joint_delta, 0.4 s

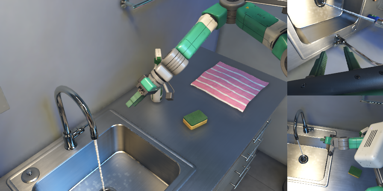R joints 45 99 -105 119 52 -40 110, 533 177 214, 56 44 -71, 6 83 56, 42. Torso joints 268. Base. Camera 214 860 910, 28 -70 -66, -93 -37 0

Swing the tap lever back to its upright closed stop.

R407505435454320468408500
